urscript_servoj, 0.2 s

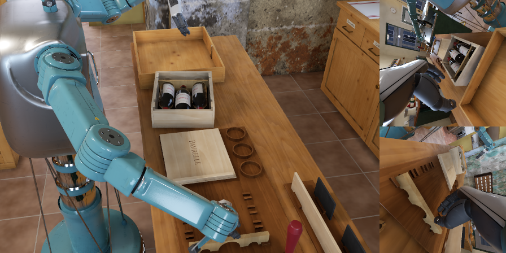R joints 74 80 -101 56 157 -64 -146, 417 -582 81, 47 -6 -88, 11 99 0, 14, tips 15 32 125, 21 62 125, 4 62 125. L joints 59 46 -23 75 94 -96 -98, 542 324 242, 45 -13 -88, 28 96 0, 62, tips 15 -8 124, 21 -85 125, 4 -85 125. Torso joints 376. Base. Camera 118 -1172 924, 23 76 -61, 96 -28 0
servoj([1.2882, 1.4035, -1.7645, 0.9739, 2.7414, -1.1122, -2.5446]) # right
rq_move(217) # right
set_thumb([0.015, 0.032, 0.125]) # right
set_index([0.021, 0.062, 0.125]) # right
set_middle([0.004, 0.062, 0.125]) # right
servoj([1.0243, 0.7981, -0.4037, 1.3156, 1.6450, -1.6689, -1.7051]) # left
rq_move(90) # left
set_thumb([0.015, -0.008, 0.124]) # left
set_index([0.021, -0.085, 0.125]) # left
set_middle([0.004, -0.085, 0.125]) # left
set_torso([0.376])
set_base([0.000, 0.000, 0.0000])

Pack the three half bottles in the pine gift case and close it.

servoj([1.2354, 1.3301, -1.7591, 0.8715, 2.7921, -1.1256, -2.5914]) # right
rq_move(183) # right
set_thumb([0.015, 0.026, 0.125]) # right
set_index([0.021, 0.068, 0.126]) # right
set_middle([0.004, 0.068, 0.125]) # right
servoj([1.0253, 0.7971, -0.4044, 1.3135, 1.6444, -1.6691, -1.7058]) # left
rq_move(91) # left
set_middle([0.004, -0.084, 0.125]) # left
set_base([0.000, 0.000, 0.0001])
